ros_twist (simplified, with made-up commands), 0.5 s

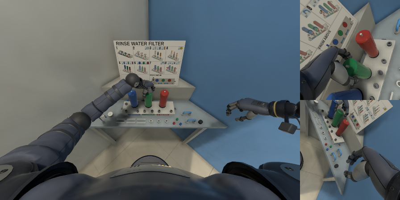R 343 -417 283, 0 0 -100, 79 61 0, 25, tips 15 27 125, 23 66 126, 7 67 126, -10 41 66, -21 39 60. L 568 10 181, -1 0 -100, -77 64 1, 64, tips 15 -7 124, 24 -86 125, 6 -86 126, -10 -40 63, -22 -39 58. Base. Head 0 55. Camera 122 0 737, 57 0 -82, 0 -100 0

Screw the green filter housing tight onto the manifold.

right_twist: {linear: {x: 0.000, y: 0.000, z: 0.000}, angular: {x: 0.00, y: 0.00, z: 0.00}}
right_gripper: {position: 0.025}
right_thumb: {thumb_x: 0.000, thumb_y: 0.000, thumb_z: 0.000}
right_index: {index_x: 0.000, index_y: 0.000, index_z: 0.000}
right_middle: {middle_x: 0.000, middle_y: 0.000, middle_z: 0.000}
right_ring: {ring_x: 0.000, ring_y: 0.000, ring_z: 0.000}
right_little: {little_x: 0.000, little_y: 0.000, little_z: 0.000}
left_twist: {linear: {x: 0.001, y: 0.004, z: 0.000}, angular: {x: 0.00, y: 0.00, z: 1.97}}
left_gripper: {position: 0.054}
left_thumb: {thumb_x: 0.000, thumb_y: -0.010, thumb_z: 0.000}
left_index: {index_x: 0.000, index_y: 0.011, index_z: 0.000}
left_middle: {middle_x: 0.000, middle_y: 0.010, middle_z: 0.000}
left_ring: {ring_x: 0.000, ring_y: 0.000, ring_z: 0.005}
left_little: {little_x: 0.000, little_y: 0.001, little_z: 0.002}
cmd_vel: {linear: {x: 0.000, y: 0.000}, angular: {z: 0.000}}
head: {pan: 0.00, tilt: 0.00}
